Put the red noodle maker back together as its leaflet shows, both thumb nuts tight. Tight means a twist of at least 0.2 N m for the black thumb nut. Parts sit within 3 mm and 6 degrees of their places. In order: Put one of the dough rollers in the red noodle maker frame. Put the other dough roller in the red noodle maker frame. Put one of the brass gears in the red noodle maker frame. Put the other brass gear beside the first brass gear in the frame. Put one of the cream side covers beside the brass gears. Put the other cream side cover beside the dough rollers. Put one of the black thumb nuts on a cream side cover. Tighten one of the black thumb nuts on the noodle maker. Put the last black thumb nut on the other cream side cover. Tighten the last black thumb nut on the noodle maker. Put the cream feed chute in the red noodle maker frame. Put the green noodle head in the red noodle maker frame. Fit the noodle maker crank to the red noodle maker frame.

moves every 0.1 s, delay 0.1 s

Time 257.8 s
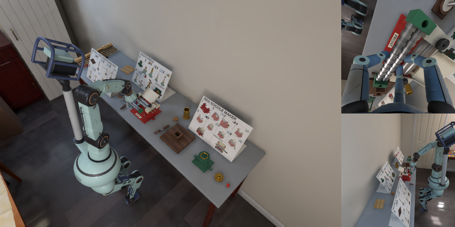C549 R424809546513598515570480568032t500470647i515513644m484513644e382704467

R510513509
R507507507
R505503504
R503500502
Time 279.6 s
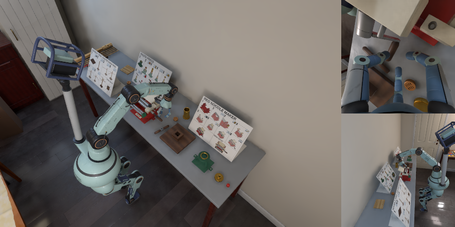C549 R477830539468592475566540563041t500471646i524515646m476515646e432741505

hold
hold
hold
hold
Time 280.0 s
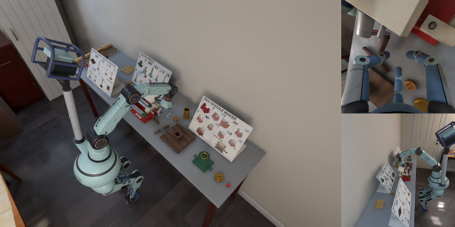C549 R477830539468592475566540563042t500471646i525515647m475515646e432741505

R501497501
R503494502
R504489503
R504485502
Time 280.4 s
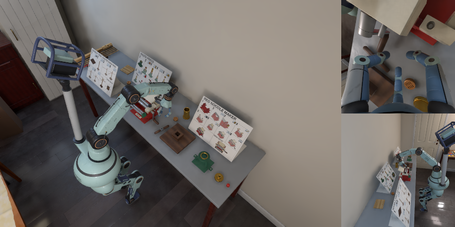C549 R478829540468592475566540563042t500471646i525515647m475515646e432741505

R504481500
R502478496
R499477490500500501500
R496477483
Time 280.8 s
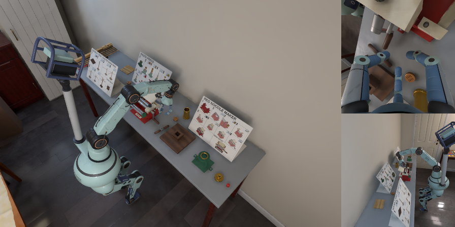C549 R479821540468592476566540563042t500471646i525515647m475515646e432740504

R493475477499500501500
R491472472
R489470468
R488468466500499501500
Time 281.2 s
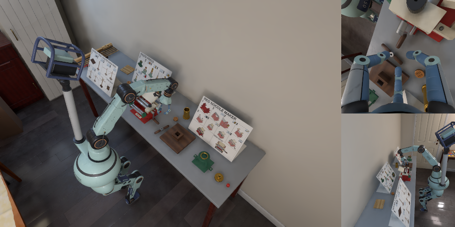C549 R476810530467591475566541563042t500471646i525515647m475515646e427731498

R488469467500499500500
R489471469
R491478477
R493484483500501500500
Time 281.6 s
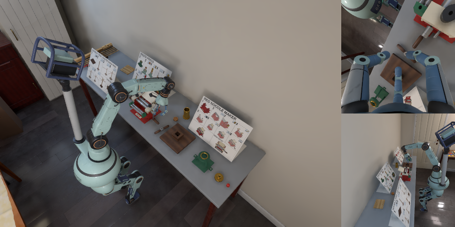C549 R471795514468592476566540564042t500471646i525515647m475515646e416719487

R496490490
R498494494
hold
hold
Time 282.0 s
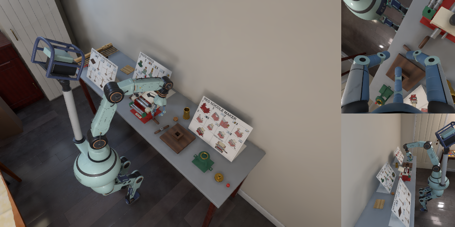C549 R469791510468592476566540563042t500471646i525515647m475515646e413717485

hold
hold
hold
hold
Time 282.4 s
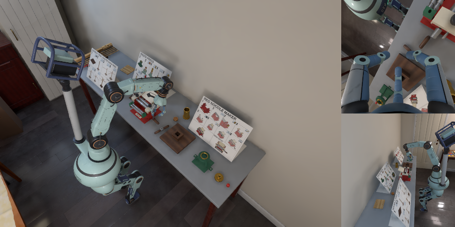C549 R469791510468592476566540563042t500471646i525515647m475515646e414717485

hold
hold
hold
hold
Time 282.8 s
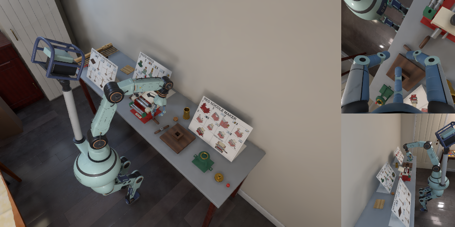C549 R469791510468592476566540563042t500471646i525515647m475515646e414717485

done
